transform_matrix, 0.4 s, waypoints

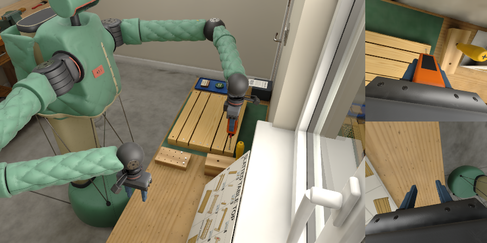R 545 -499 132, 0 0 -100, -100 -1 0, 48. L 805 -66 189, 2 0 -100, 0 -100 0, 42. Base. Camera 904 -1049 1009, -24 73 -64, 95 32 0
right matrix: 0.008 -1.000 0.004 0.545 -1.000 -0.008 -0.001 -0.499 0.001 -0.004 -1.000 0.132; gripper: 0.048
left matrix: 1.000 0.003 0.017 0.805 0.003 -1.000 0.004 -0.066 0.017 -0.004 -1.000 0.189; gripper: 0.042
base: 0.000 0.000 0.000

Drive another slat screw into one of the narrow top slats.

right matrix: 0.008 -1.000 0.003 0.545 -1.000 -0.008 -0.002 -0.499 0.002 -0.003 -1.000 0.132
left matrix: 1.000 -0.004 0.018 0.804 -0.004 -1.000 0.002 -0.066 0.018 -0.002 -1.000 0.178; gripper: 0.032
